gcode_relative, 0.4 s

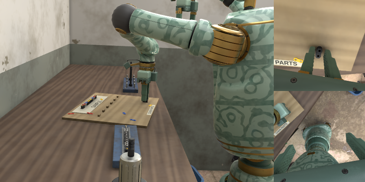R 395 -118 1171, 0 0 -100, 0 -100 0, 110. L 469 55 879, 1 0 -100, 32 -95 0, 20. Camera -229 1091 1205, 57 -79 -23, -81 -59 5

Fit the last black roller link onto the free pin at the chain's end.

T2 G91 G1 X-0.2 Y0.3 Z-2.3
